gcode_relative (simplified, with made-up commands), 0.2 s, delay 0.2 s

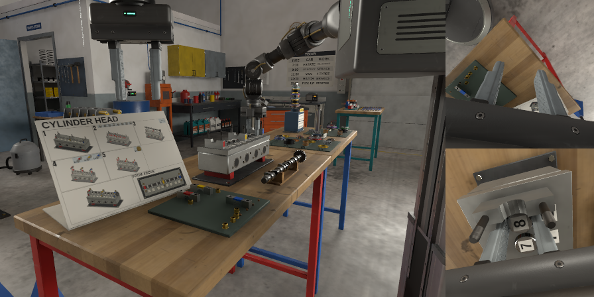R 437 -650 132, 0 0 -100, -96 27 0, 31. L 448 279 335, 0 0 -100, 94 35 0, 42. Base. Camera 197 679 343, 27 -94 -21, -96 -28 0

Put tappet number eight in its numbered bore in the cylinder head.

T1 G91 G1 X0.0 Y0.0 Z0.0 A0.0 B0.0 C0.0 S43.9
T2 G91 G1 X0.0 Y0.0 Z0.0 A0.0 B0.0 C0.0 S57.9
